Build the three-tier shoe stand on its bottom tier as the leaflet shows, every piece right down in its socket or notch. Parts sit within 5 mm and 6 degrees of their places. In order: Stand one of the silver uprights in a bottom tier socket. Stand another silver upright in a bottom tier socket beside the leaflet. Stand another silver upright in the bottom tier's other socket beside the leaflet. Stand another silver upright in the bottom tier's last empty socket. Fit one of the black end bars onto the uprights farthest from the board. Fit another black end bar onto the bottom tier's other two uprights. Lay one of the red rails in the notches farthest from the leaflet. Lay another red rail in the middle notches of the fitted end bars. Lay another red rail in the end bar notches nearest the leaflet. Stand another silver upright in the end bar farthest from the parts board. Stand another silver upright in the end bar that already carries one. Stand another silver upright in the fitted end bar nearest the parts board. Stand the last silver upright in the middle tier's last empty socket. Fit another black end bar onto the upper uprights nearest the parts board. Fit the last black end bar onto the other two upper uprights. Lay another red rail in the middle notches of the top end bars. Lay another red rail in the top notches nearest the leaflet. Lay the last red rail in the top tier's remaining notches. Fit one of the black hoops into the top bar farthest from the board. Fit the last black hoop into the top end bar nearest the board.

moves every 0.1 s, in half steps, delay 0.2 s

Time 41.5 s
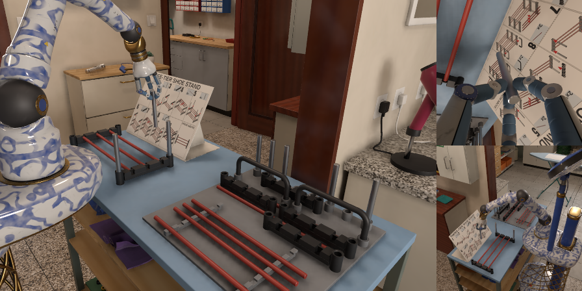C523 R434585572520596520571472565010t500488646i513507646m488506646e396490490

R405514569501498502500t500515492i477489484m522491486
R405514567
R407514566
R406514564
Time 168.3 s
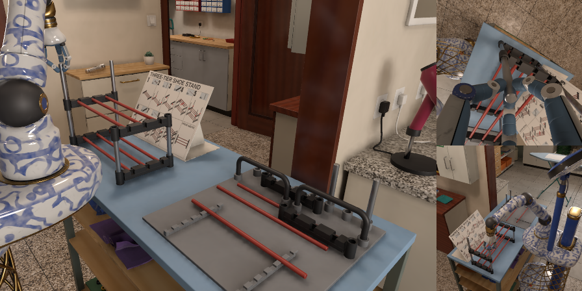C523 R353559568508599509574488567010t500487645i512506645m490506645e382488488

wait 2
Rt500516491i480487485m519489487
Rt500505498i493496497m506497497
Rt500499500i501500500m499500500
Rt500499500i501500500m499501500
Rt500498500i501500500m499501500
Rt500498500i501501500m499501500
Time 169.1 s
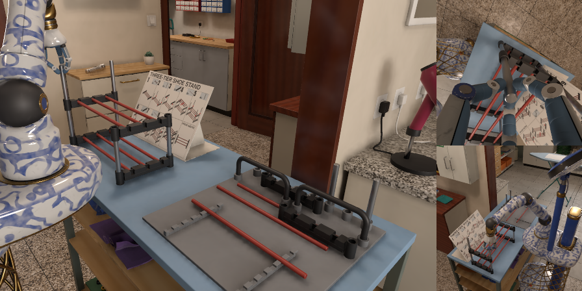C523 R353560568507599509574488567013t500486646i513507645m488507645e382488488

Rt500497500i502501500m498501500
Ri503501499
Rt500498500i502501500m497501500
Rt500498501i502502501m496502501
R500494500t500496501i503503501m495503501
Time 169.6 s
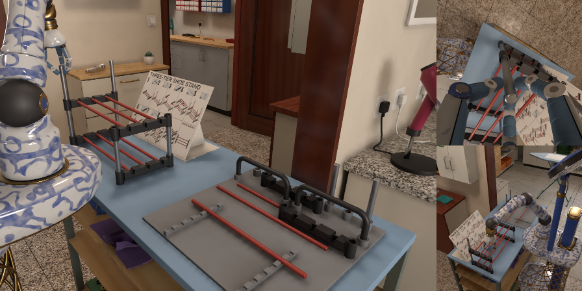C523 R353561568508599509574488567018t500482646i515508645m486508645e382488489

R499476498t500496501i503502501
R499458498m497502501
R506450498
R512456498t500499500i501501500
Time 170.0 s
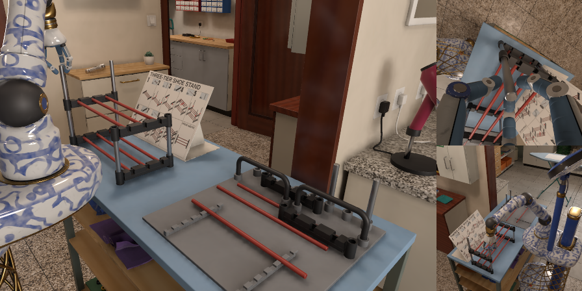C523 R353559568507599509574488567026t500479647i518511646m482511646e382488488

R510474499
R504490501
hold
hold
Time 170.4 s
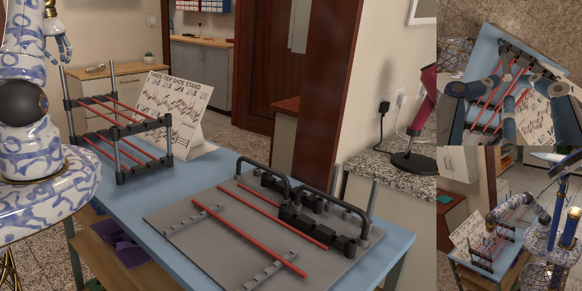C523 R355551567507599510574488567029t500477647i519511646m480511647e382487487

B500499500
B500494500
B500485500
B500475500
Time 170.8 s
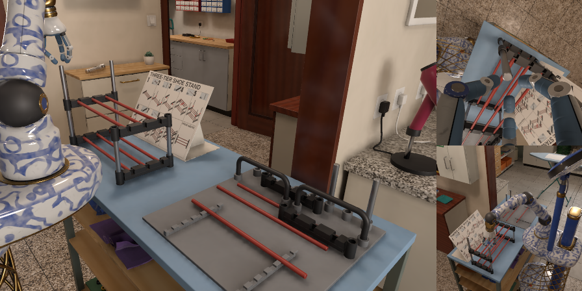C523 R355550567508599509574488567030t500477647i520512646m480511647e382487487

B500465500
B501457500
B501450500
B501443500
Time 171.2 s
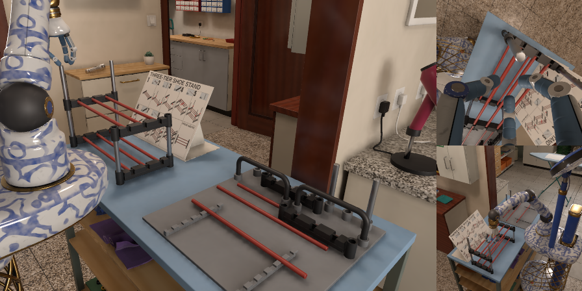C523 R363551559508599509574488567030t500477647i520512646m480511647e389487480

B500439500
B500436500
B501437500
B501438500
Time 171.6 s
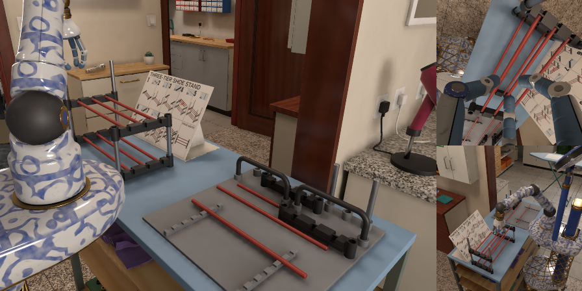C523 R379550541507599509574488567030t500477647i520512646m480511647e404487463

B500442500
B500446500
B501452500
B501461499
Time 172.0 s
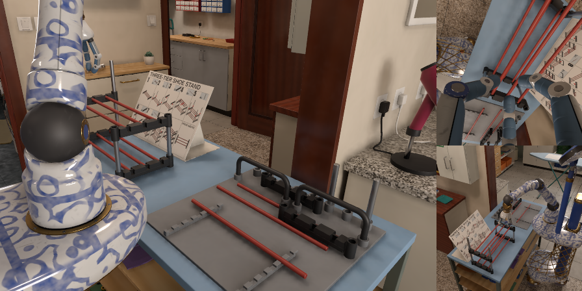C523 R396550522507599509574488567030t500477647i520512646m480511647e421487444

B500470500
B500480500
B500490500
hold
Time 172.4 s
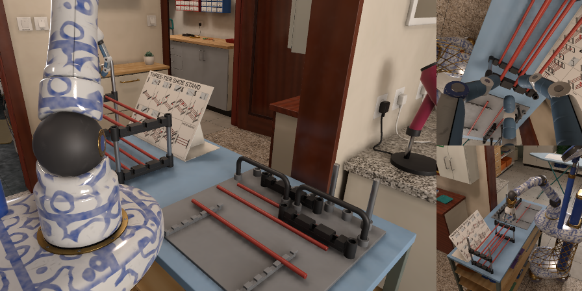C523 R407550511507599509574488567030t500477647i520512646m480511647e433487432

hold
hold
hold
hold
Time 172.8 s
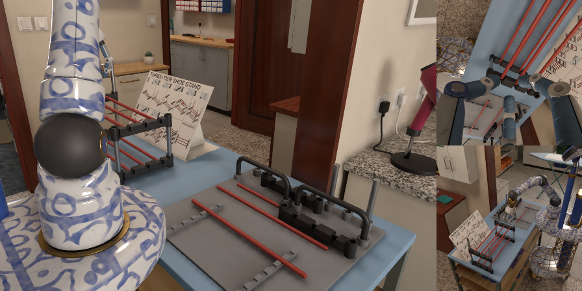C523 R408550510508599509574488567030t500477647i520512646m480511647e435487430

hold
R523504492
R550510485
R578516475
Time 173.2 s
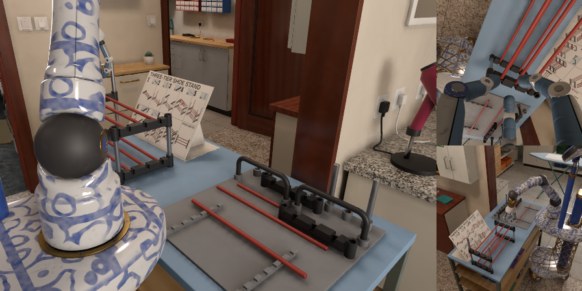C523 R408551510507599509574488567030t500477647i520512646m480511647e435487430

R595522469
R603524466
R605522468
R607522467
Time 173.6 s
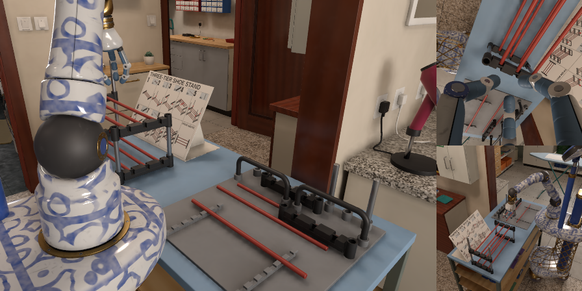C523 R425555505508599510574488567030t500477647i520512646m480511647e441482423

R605522466
R606524465
R605522466
R605522468
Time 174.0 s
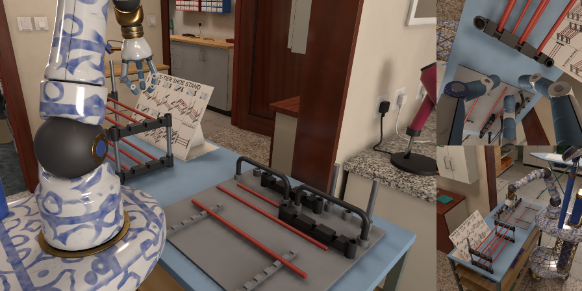C523 R447560498507599510574488567030t500477647i520512646m480511647e447478415

R607522467
R605522466499500498500
R605522466
R605522466
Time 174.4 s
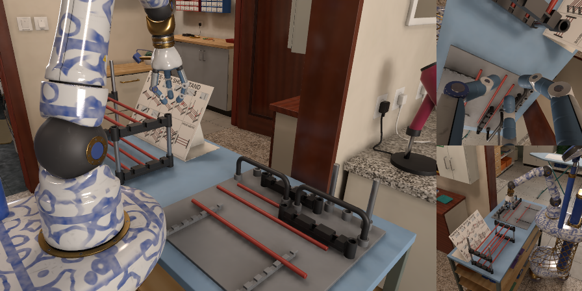C523 R469565492507599510574488567030t500477647i520512646m480511647e452476410

R605524466499500498500
R605524466
R603522468501500496500
R605522468
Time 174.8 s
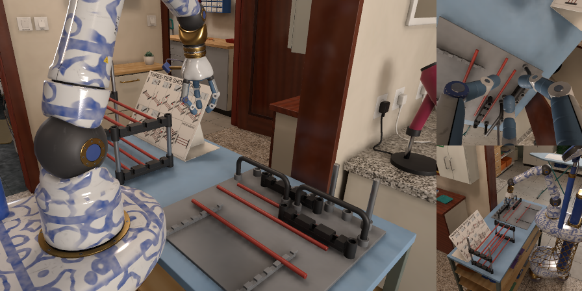C523 R491570485508599510573487567030t500477647i520512646m480511647e458477409

R605522466
R606524465
R605524466501500497500
R603526466
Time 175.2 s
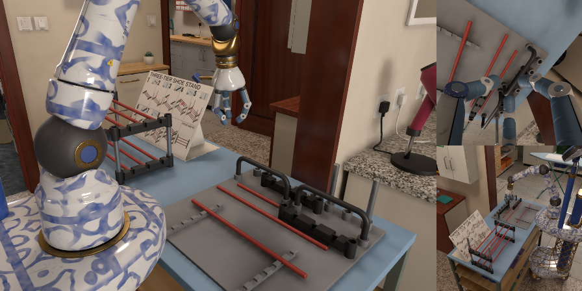C523 R513574478509599510573486567030t500477647i520512646m480511647e466479409

R605526468
R603524468
R603524468501500496500
R605526466
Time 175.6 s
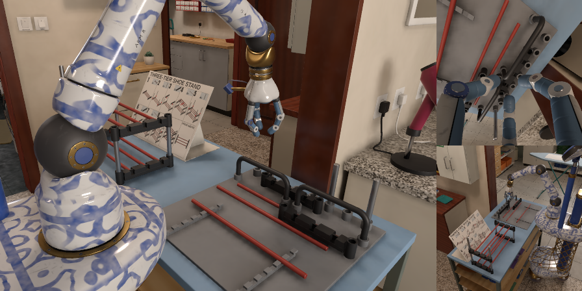C523 R535580472510599511573486567030t500477647i520512646m480511647e477484411

R603526468
R603528468
R603528468499498498500
R603528468
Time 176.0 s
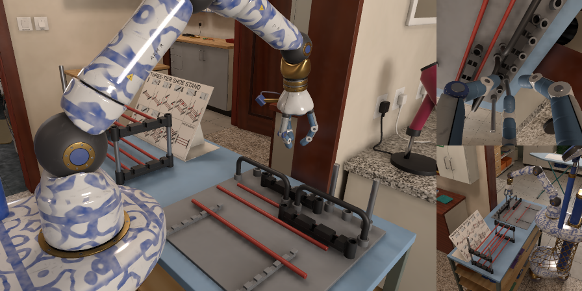C523 R557585465511599511573485567030t500477647i520512646m480511647e489492412

R596528471
R577526477
R554520485
R529512492
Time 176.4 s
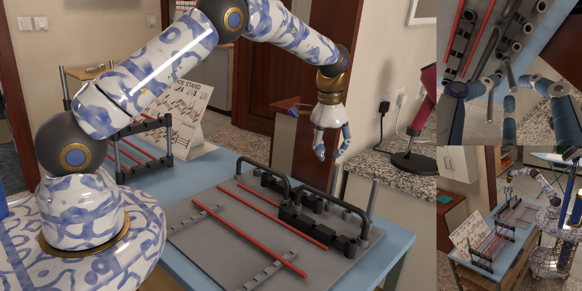C523 R577591459511599511572485567030t500477647i520512646m480511647e503505412

hold
hold
hold
R502522512503502497500
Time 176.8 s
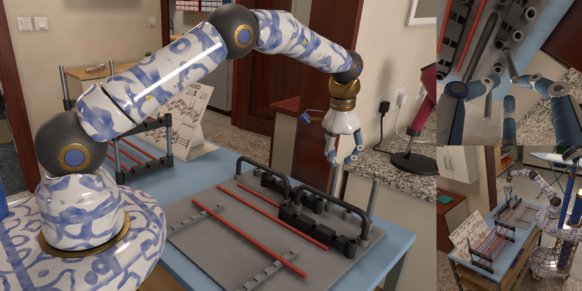C523 R583593458511599511572484567030t500477647i520512646m480511647e507511412

R505542520505502496500
R505550515
R503538508
R501522502
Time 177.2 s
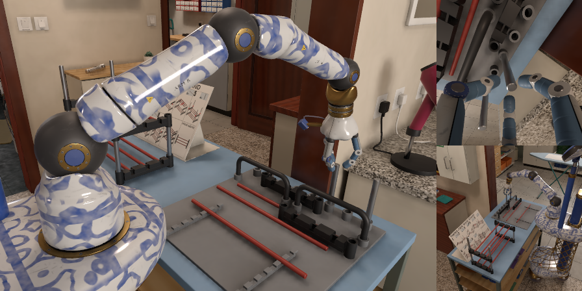C523 R583599460513598513573482566030t500477647i520512646m480511647e508513413

hold
R500500500
Rt500503500i498499500m503498500
Rt500509500i494496500m505497500
Rt500506500i491495501
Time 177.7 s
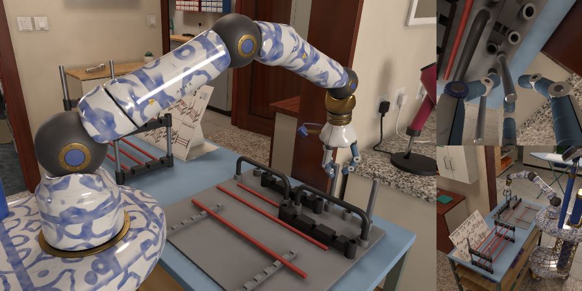C523 R584603461513598513573481566030t500477647i520512646m480511647e509516413

Rt500505500i496498500m505497500
Rt500504500i495497500m505497500
Rt500505498i496497497m505497497
Rt500513493i484490490m516491490
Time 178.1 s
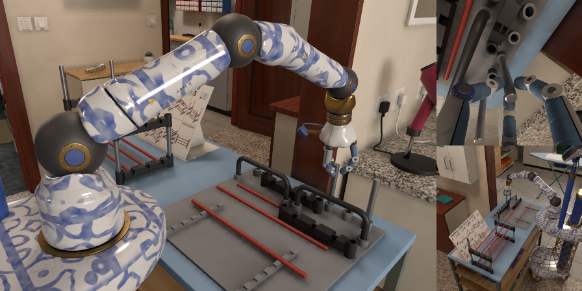C523 R584603461513598513573481566017t500484647i513508647m485509647e509516413

Rt500521487i475485481m525485481
R500498500m524486483
R500488500t500520488i475486481m525485481
R500478500t500521487i473485479m526484479
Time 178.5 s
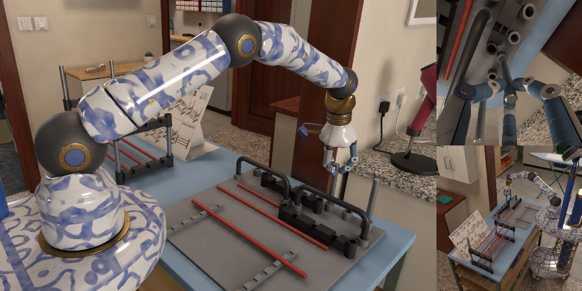C523 R584603461513598513573481566010t500487646i511506645m488507646e509516413

R500472500t500522487m527483479
R500472500i473484479
R500472500m527483478
R500474500
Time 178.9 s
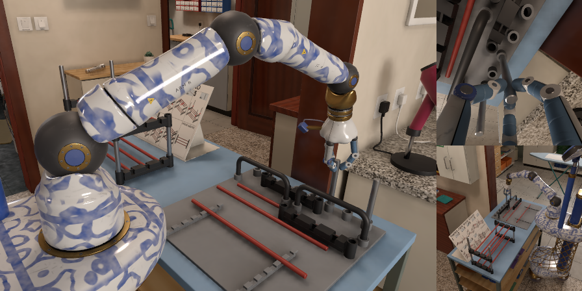C523 R584599461513598513573481566010t500488645i511506645m489507645e508514413

R500484500
hold
hold
R482484508
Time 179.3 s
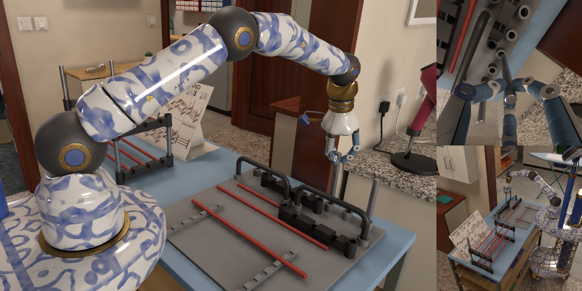C523 R584594461513598513573481566010t500488645i511506645m489507645e508513413

R462466519
R438450528i473485479m526483479
R421446534
R409444536
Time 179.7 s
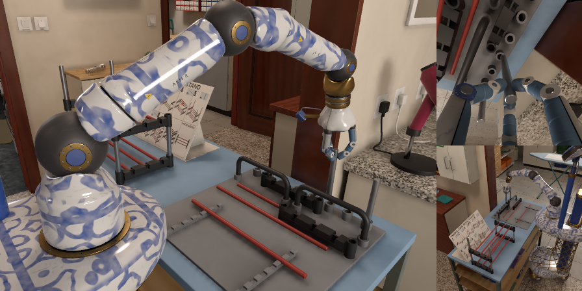C523 R580591463513598513573481566010t500488645i511506645m489507645e505509413

R405444537
R404448534501500502500
R401450532
R400454530
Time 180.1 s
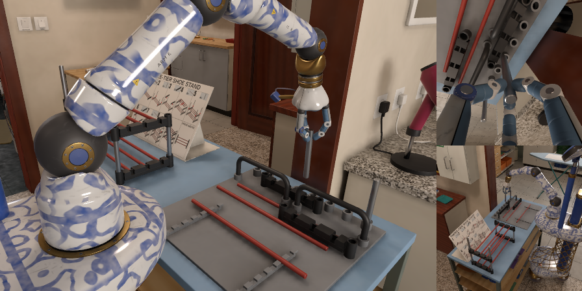C523 R562580470514598513572481566010t500488645i510506645m489507645e492496414

R398456529499500503500
R397458527
R397460525
R395464526
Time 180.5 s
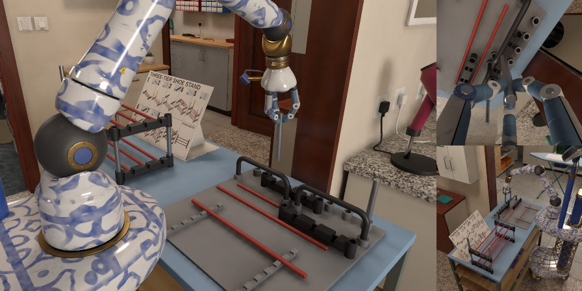C523 R541571476514598514572481566010t500488645i510506645m489507645e479486412

R392466525499500503500
R392468523
R393470520
R390474519499500504500
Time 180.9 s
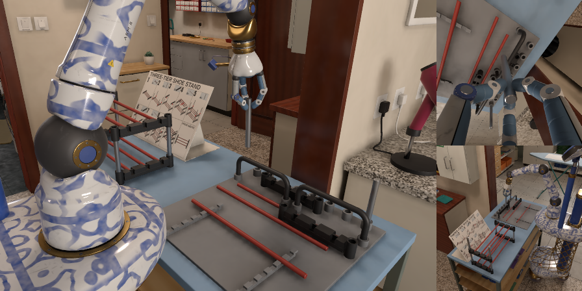C523 R519563481513598513573481566010t500488645i510506645m489507645e466479409

R390476519
R388478520
R390480517
R390484517
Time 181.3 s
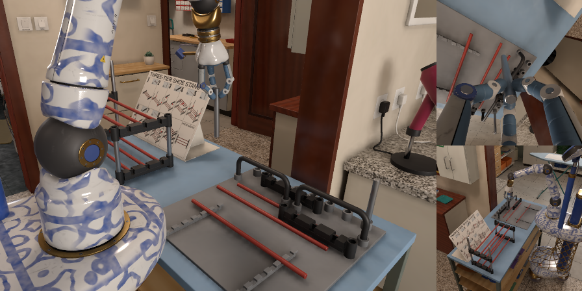C523 R496557485512598513573483566010t500488645i510506645m488507645e457476405

R390484517
R387488516499500503500
R387488516
R385490517
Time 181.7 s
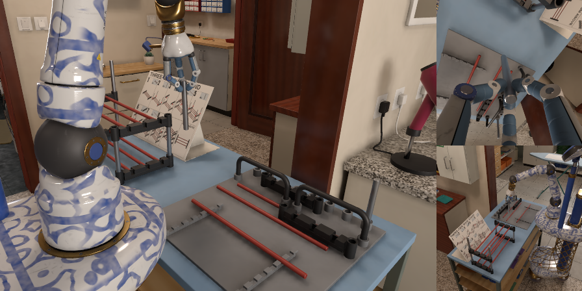C523 R473554488512599512573483566010t500488645i510506645m488507645e450474403

R388492518i473486480m526483480
R390496517
R390498519
R395500520499500503500
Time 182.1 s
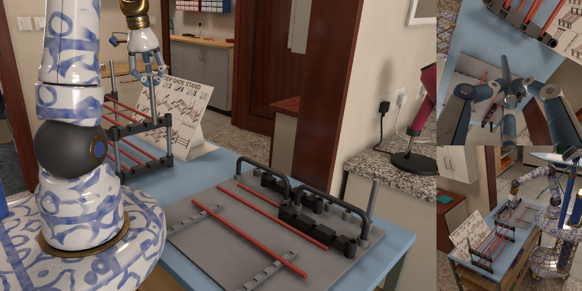C523 R449552491511599512573484566010t500488645i510506645m488507645e446474405

R405502518
R429506514
R453506510
R476504504
